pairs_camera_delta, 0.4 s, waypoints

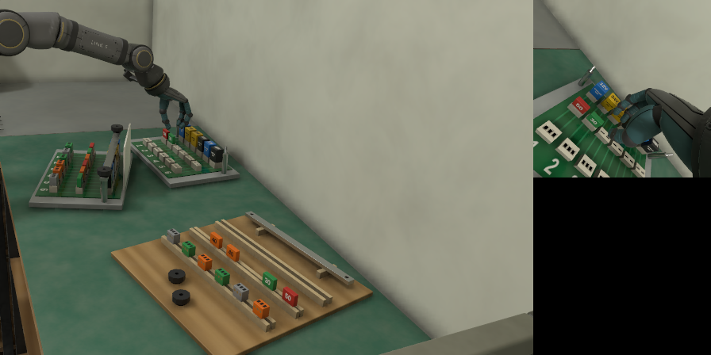R -241 -139 1521, -7 91 42, 82 -19 54, 22, tips 13 23 104, 23 57 105, 5 56 105. Base. Camera 590, 11 -91 -39

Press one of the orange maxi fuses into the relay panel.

position x=+48 y=+54 z=-142 rotation rx=+0.7 ry=-1.1 rz=-1.1 grip=+1 thumb thumb_x=+0 thumb_y=-1 thumb_z=+1 index index_x=-2 index_y=+0 index_z=+1 middle middle_x=+1 middle_y=+1 middle_z=+1 | base forward=+0 left=+0 turn_left=+0.0
